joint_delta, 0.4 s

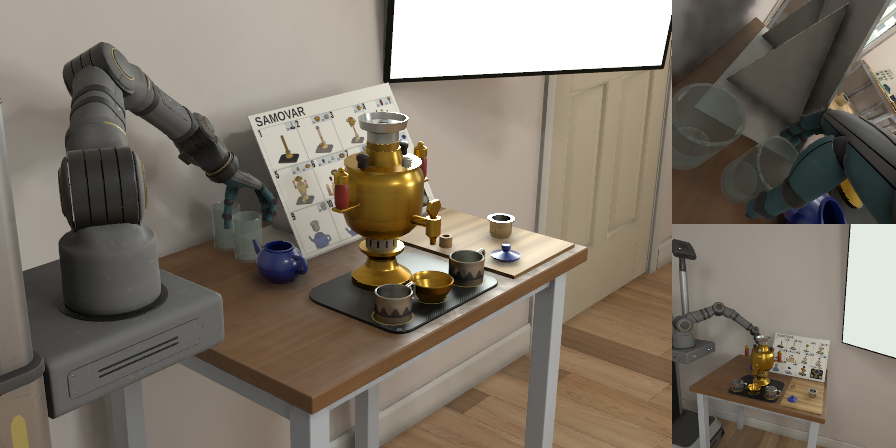R joints -59 62 -35 74 -5 30 68, 559 277 81, 0 0 -100, 95 -31 0, 72, tips 13 -3 104, 20 81 106, 5 82 105. Torso joints 567. Base. Camera -635 -1058 730, 69 64 -35, 68 -74 -1

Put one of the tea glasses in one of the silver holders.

R500500500501500500500474t500515500i500488500m500485500 B500500500
